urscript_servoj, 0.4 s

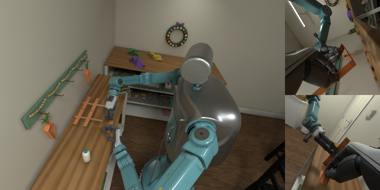R joints 65 30 -54 96 89 -63 -23, 501 -23 109, -10 27 -96, 27 93 24, 0, tips 16 41 124, 21 52 125, 4 53 125. L joints 71 52 -104 111 -99 -38 95, 517 74 106, 91 -37 -16, 26 85 -47, 0, tips 15 -42 123, 21 -52 125, 3 -51 125. Torso joints 232. Base. Camera 366 619 825, -3 -79 -62, -99 -7 14
servoj([1.1403, 0.5316, -0.9503, 1.6750, 1.5492, -1.0973, -0.4092]) # right
rq_move(255) # right
set_thumb([0.016, 0.041, 0.124]) # right
set_index([0.021, 0.052, 0.125]) # right
set_middle([0.004, 0.053, 0.125]) # right
servoj([1.2422, 0.9057, -1.8188, 1.9457, -1.7205, -0.6606, 1.6632]) # left
rq_move(255) # left
set_thumb([0.015, -0.042, 0.123]) # left
set_index([0.021, -0.052, 0.125]) # left
set_middle([0.003, -0.051, 0.125]) # left
set_torso([0.232])
set_base([0.000, 0.000, 0.0000])

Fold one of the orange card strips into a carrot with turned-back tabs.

servoj([1.2036, 0.5377, -0.9036, 1.6732, 1.5925, -1.1443, -0.3982]) # right
set_thumb([0.016, 0.049, 0.121]) # right
set_index([0.020, 0.045, 0.122]) # right
set_middle([0.004, 0.049, 0.123]) # right
servoj([1.2450, 0.8680, -1.7951, 1.9471, -1.6723, -0.6159, 1.5643]) # left
set_thumb([0.021, -0.076, 0.104]) # left
set_index([0.019, -0.029, 0.112]) # left
set_middle([0.005, -0.036, 0.115]) # left
set_base([0.000, 0.000, 0.0003])
